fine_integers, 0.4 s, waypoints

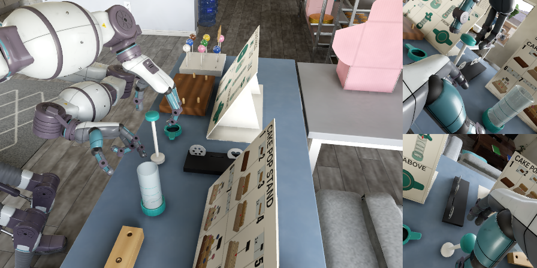R 725 -204 184, -14 6 -99, 86 -48 -15, 84, tips 21 6 153, 34 110 155, 9 110 154. L 634 -289 82, 53 -71 -47, -81 -59 -1, 56, tips 21 -6 153, 21 -110 155, 9 -54 93. Base. Camera 805 -954 667, 5 79 -61, 100 -8 -1
72533,-20419,18396,-25960,-15338,1455,8389,2130,568,15280,3388,10976,15472,918,11019,15427,63389,-28930,8202,21010,-10671,12677,5626,2138,-565,15306,2140,-11018,15470,865,-5443,9344,0,0,0

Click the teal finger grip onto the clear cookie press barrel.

74449,-12770,11422,-20958,-22751,771,8434,2138,534,15279,3389,10995,15471,919,11036,15430,63381,-28980,8086,21026,-10675,12659,5644,2157,-561,15303,2144,-11040,15469,866,-5435,9306,2,-2,1
